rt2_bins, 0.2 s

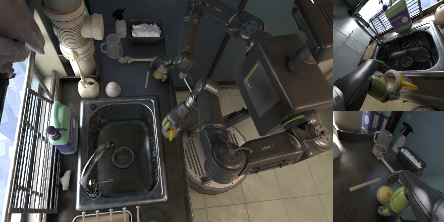R 363 -338 16, 16 4 -99, 32 -95 2, 79, tips 15 0 124, 24 94 125, 6 93 126, -10 40 66, -21 39 59. L 387 -20 119, -1 -2 -100, -92 -39 2, 58, tips 22 -9 125, 23 -84 125, 5 -81 125, -10 -43 56, -22 -41 51. Base. Camera 604 323 1015, -20 -40 -89, -96 26 10

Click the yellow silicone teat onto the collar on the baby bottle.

0 128 128 128 128 128 128 74 128 133 128 128 124 128 128 124 128 128 128 128 128 128 128 128 128 127 128 128 128 138 129 147 131 129 118 129 128 120 130 128 128 128 128 128 128 128 128 128
